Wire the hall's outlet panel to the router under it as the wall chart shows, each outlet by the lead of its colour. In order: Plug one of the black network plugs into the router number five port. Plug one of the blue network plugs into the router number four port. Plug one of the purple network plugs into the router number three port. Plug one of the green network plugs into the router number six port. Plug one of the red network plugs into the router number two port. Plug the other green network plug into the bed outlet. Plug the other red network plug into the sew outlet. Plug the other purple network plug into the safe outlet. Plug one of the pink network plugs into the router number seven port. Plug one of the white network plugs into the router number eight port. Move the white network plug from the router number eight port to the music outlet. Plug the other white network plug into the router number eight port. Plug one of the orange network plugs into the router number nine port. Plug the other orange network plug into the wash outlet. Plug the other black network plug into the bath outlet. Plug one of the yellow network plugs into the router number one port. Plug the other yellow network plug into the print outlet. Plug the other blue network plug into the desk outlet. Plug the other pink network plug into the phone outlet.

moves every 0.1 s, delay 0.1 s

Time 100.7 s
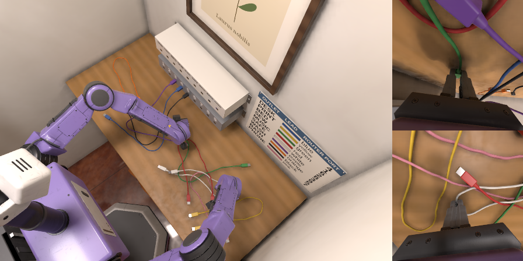C566 R533802310507599508425500566003e503688253 L479800397490576564401500486014e418707375

L502490487
L501478491e496487499
L501466494500501500500e491481501
L501453498500502500500e485474502
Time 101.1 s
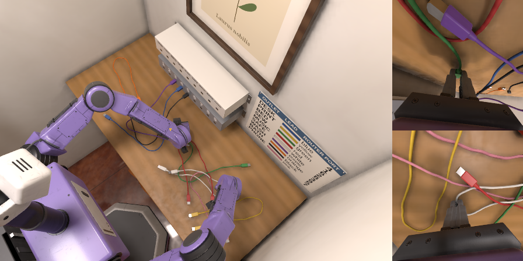C566 R533802310507599508425500566003e503688253 L479796392491576564401500486014e419705373

L501446500500503500500e482470501
L501446502500506500500e479471502
L501453503500509501500e478476504
L502467504500514501500e478485508
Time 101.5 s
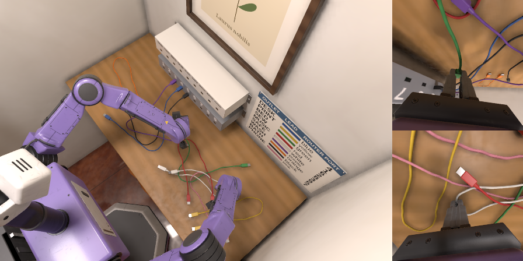C566 R533802310507599508425500566003e503688252 L480779392494577564400500490014e413695374

L503480505500518501500e478493512
L504491505500520500500e477500516
L505496506500522500500
L505499505500522500500
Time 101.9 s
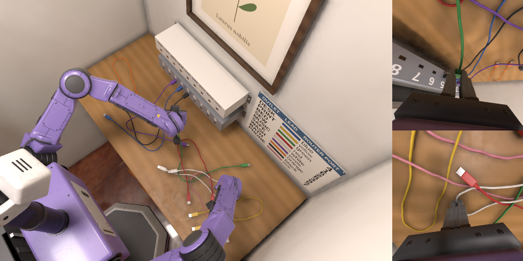C566 R533802310507599508425500566003e503688252 L481769393506577564400499510014e405691378

L504499505500523500500
L504499505500523499500
L504498505500523499500e473510516
L504499504500523500500e472512516
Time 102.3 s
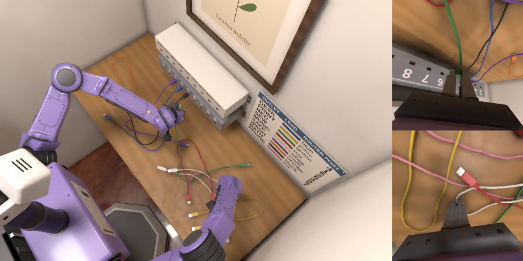C566 R533802310507599508425500566003e504688253 L483769395523577560407499537014e396693384

L504499504500523500500
L504499503499523500500
L504499504500522500500
L506503506500519500500
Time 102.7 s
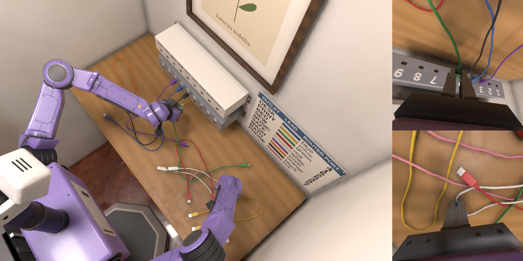C566 R533802310507599508425500566003e504688253 L484769397539577551421499561014e387697389

L510507510500516500500
L515512514500510500500
L519515515500506499500
L516513513
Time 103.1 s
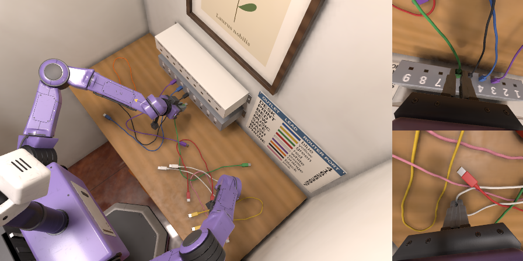C566 R533802310507599508425500566003e503688253 L487771400548577542435499576014e383700391

L511509509e509509501
L506504505500500500500
hold
hold
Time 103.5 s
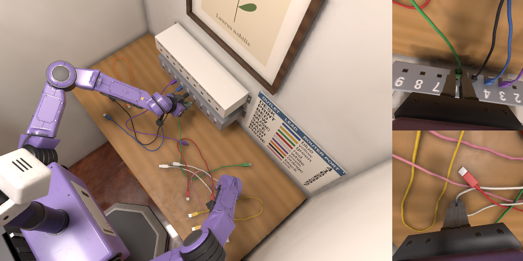C566 R533802310507599508425500566003e504688253 L492774403550576541437500578014e387703391

hold
hold
hold
hold
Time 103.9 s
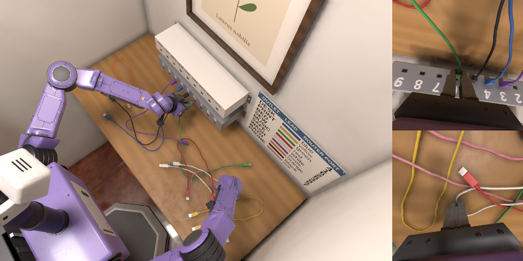C566 R533802310507599508425500566003e504688253 L492775403550577541437499578014e387704391

L502499501
L504499503499500500500
L506499505
L507499506
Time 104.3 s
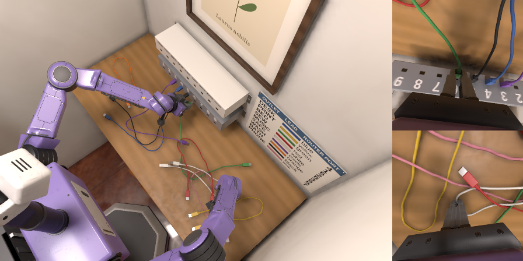C566 R533802310507599508425500566003e504688253 L493774404549577540437500577014e388704391

L507499506
L507499506
L506499505
L506500505
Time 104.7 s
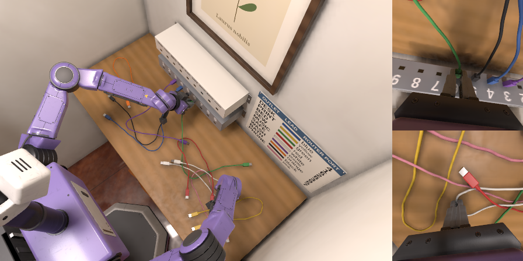C566 R533802310507599508425500566003e503688253 L495774406549577540437500577014e390704391

L505500505501500499500
hold
L503500503
hold
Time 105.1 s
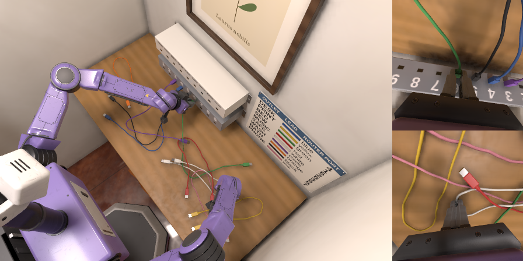C566 R533802310507599508425500566003e503688253 L496774406549577540437500577014e390704390

hold
hold
hold
hold
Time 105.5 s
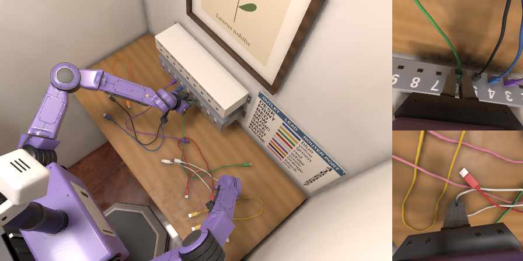C566 R533802310507599508425500566003e503688253 L496774406549577540437500577014e390704390

hold
L506500505
L508500507501500498500
L511500509502500497500
